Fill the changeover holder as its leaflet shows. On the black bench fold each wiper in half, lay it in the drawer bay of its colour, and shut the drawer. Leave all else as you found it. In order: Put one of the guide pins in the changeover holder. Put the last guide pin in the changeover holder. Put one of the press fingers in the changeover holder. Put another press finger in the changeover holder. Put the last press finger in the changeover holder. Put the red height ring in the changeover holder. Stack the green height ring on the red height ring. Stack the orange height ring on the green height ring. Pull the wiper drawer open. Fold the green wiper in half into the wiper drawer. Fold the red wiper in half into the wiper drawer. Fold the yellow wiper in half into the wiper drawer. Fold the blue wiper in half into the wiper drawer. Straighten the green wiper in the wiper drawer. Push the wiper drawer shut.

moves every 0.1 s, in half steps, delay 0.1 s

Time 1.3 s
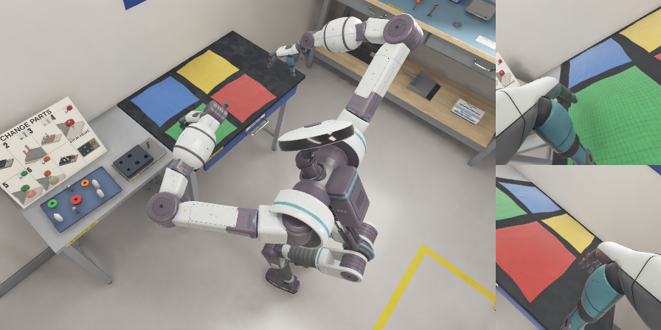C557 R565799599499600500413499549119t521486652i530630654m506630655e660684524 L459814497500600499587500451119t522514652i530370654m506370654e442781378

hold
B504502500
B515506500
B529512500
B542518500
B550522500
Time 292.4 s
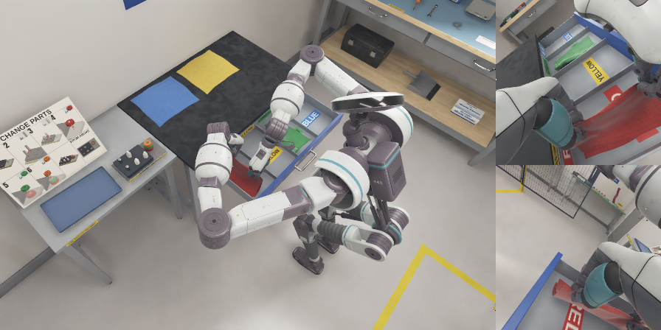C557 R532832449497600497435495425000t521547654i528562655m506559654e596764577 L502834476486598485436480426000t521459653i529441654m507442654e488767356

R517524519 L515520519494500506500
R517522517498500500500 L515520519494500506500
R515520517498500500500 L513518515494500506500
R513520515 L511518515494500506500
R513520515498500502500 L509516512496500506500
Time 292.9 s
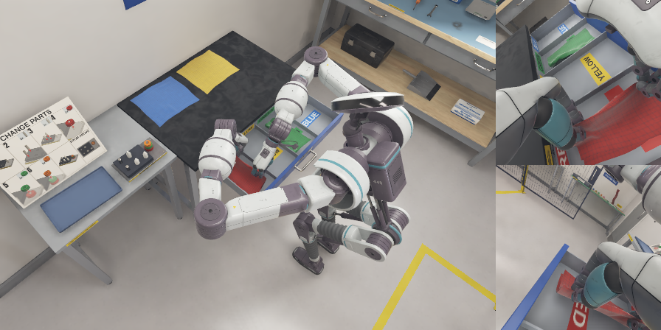C557 R537838454496600495435493424000t521547654i528562655m506559654e603770582 L506839480481596479437472428000t521459653i529441654m507442654e485767365

R511520513e516512509 L509518512496502506500
R512520511 L510516510496500504500e493496528
R510518508 L508514510494500504500
R508514508498500500500 L506512510496500504500
R508514506 L506514508496500504500
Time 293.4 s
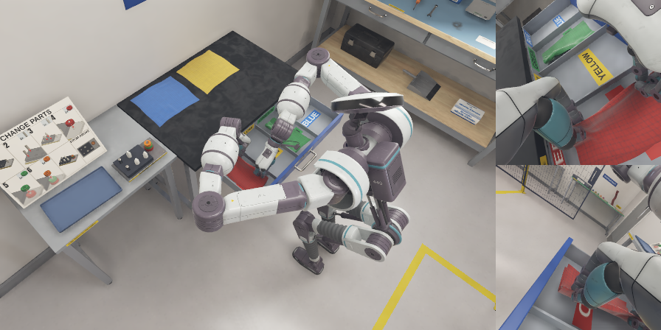C557 R540843457494600494435492424000t521547654i528562655m506559654e607773585 L509843483477594474438465429000t521459653i529441654m507442654e483767372

R508516506 L506514506496500504500
R506516506498502502500 L506512506
R506514506 L504512506498500502500
R506512506 L502510506496500504500
R504512504 L502510506
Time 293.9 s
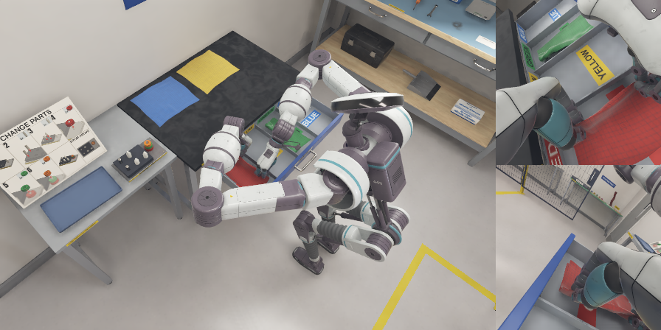C557 R542847459493600493435490425000t521547654i528562655m506559654e611778586 L510847485475592471439461430000t521459653i529441654m507442654e482768377

R504510502 L502510506498500502500
R502506502 L502506502498500502500
R502502500
hold
hold
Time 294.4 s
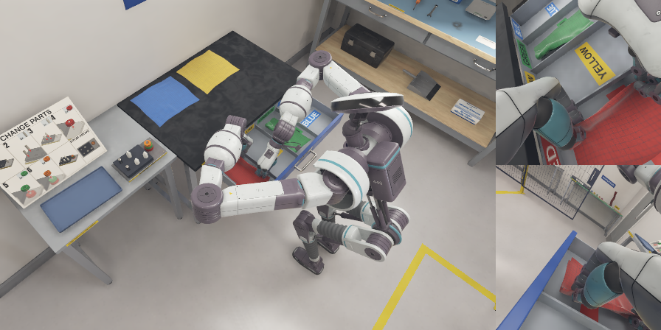C557 R542849460493600493435490425000t521547654i528562655m506559654e612779587 L511849485472591469440458431000t521459653i529441654m507442654e481768380

R500496502 L500498502
R502494504 L502498504
R504490506 L504496506
R506488506 L506494506
R506488506 L506494506
